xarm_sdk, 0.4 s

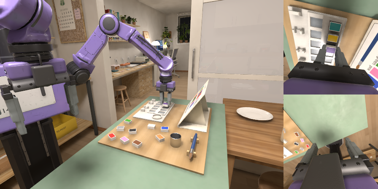R 489 -15 230, 0 0 -100, 0 -100 0, 94. L 392 573 53, 0 -1 -100, 96 28 0, 31. Base. Camera 846 -93 371, -66 69 -31, 73 68 -5
right.set_servo_cartesian([489.3, -14.8, 229.6, 180.0, 0.0, -0.1])
right.set_gripper_position(850)
left.set_servo_cartesian([392.3, 573.2, 52.6, -179.8, 0.3, 106.2])
left.set_gripper_position(281)
base.move(0.0, 0.0, 0.0)

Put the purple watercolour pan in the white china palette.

right.set_servo_cartesian([489.1, -15.2, 229.7, 180.0, 0.0, -0.1])
left.set_servo_cartesian([392.0, 572.7, 46.7, -180.3, 0.0, 106.7])
left.set_gripper_position(219)
base.move(-0.2, 0.0, 0.0)
